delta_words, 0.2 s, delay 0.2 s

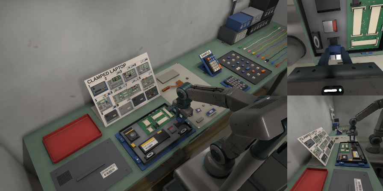R 188 919 679, 0 100 1, -59 -1 80, 33. Base. Camera 986, -1 73 68, 100 2 0

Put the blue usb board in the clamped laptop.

R left 7 down 22 near 10 tipnear 1 ccw 1 close 33 B500500500
